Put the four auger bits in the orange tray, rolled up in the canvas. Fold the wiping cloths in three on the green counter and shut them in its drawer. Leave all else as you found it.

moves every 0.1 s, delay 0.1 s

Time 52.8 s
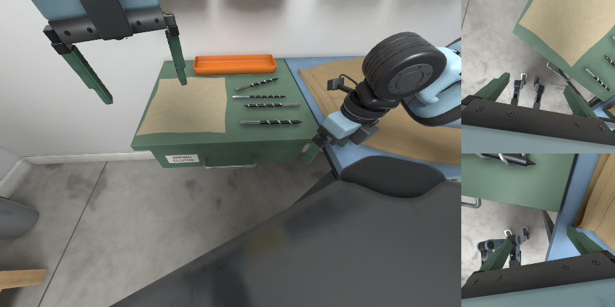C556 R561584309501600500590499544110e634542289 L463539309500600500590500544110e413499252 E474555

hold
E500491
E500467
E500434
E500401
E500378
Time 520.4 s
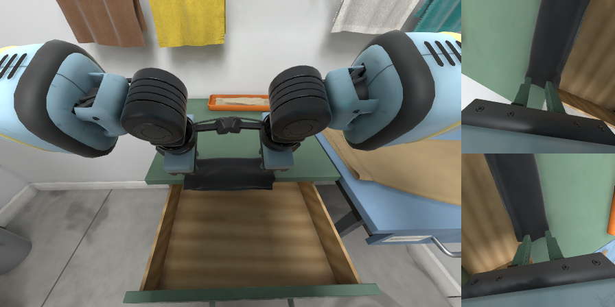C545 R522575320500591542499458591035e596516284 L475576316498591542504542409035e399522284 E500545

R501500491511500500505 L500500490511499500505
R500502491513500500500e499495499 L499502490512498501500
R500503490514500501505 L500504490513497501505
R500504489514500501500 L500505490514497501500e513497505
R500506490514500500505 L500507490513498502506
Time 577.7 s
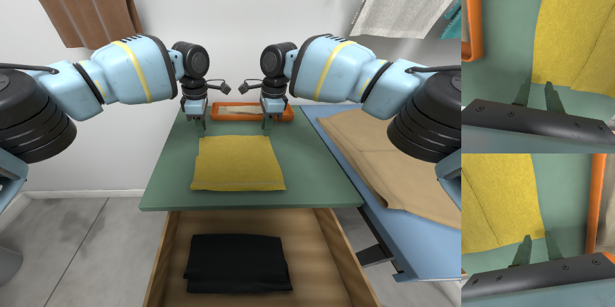C545 R532581359500600500499500600028e571527294 L474581355500600500500500400028e427527293 E500545

hold
hold
R501504501 L499504500
R501508501 L499508501e499500499
R501510502501501500500 L499510501
R501509502 L499509501
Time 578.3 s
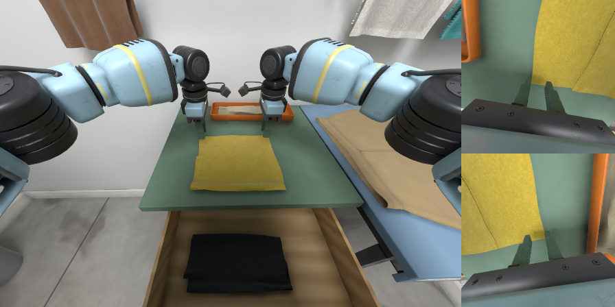C545 R532584359500600500499500600028e571528294 L474584355500600500500500400028e427528293 E500545

R501510502 L499511501500499499500
R501509502500500501500 L499510501
R500506501
L500502500
hold
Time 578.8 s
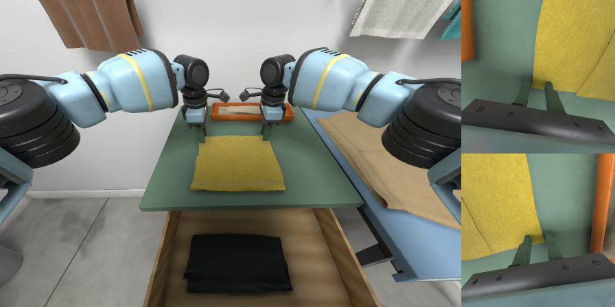C545 R532588360499600500500500600028e572531295 L473588355501600500501500400028e427530294 E500545

hold
R500500500500500500497 L500500500500500500496
R500501499 L500501499
R500502498500500500496 L500502499500500500496
R500503498 L500503499
R500504499500500500496 L500503498500500500496
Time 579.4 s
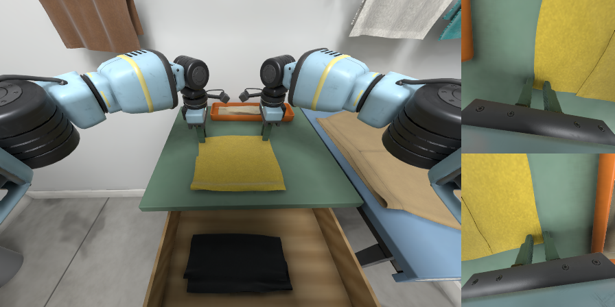C545 R532588360499600501500499600021e573531295 L473589355501600500501500400021e426531294 E500545

R500504498 L500504498
R500504498500500500497 L500504499500500500497
L500504499
R500503499500500500497 L499504499500500500496
R500504498 L499504498
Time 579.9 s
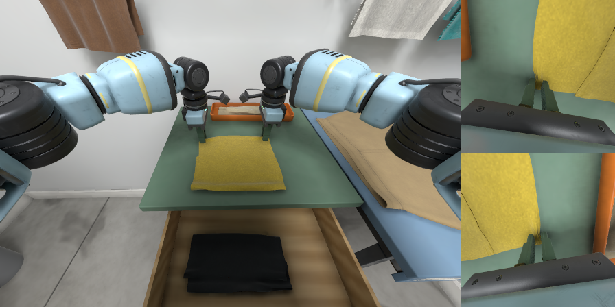C545 R532588359499600501500499600014e574531295 L473589355501600501501501400014e425531294 E500545

R500504499499500500497 L499504498500500501497
R500504499 L500504498
R500504499500500500497 L500504499499500500497
R500504498 L500504498
L500504498
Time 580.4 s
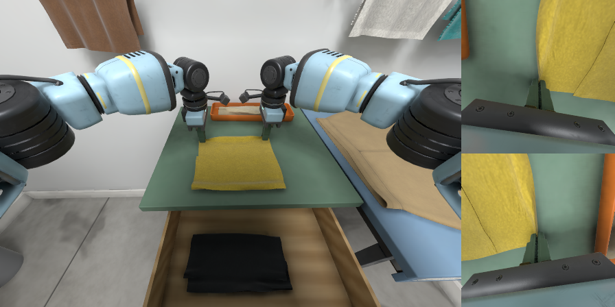C545 R532588358499600501500499600002e575531294 L473589354501600501501501400002e424530294 E500545

R500504498 L500504498
L500504498
hold
R500504499
hold
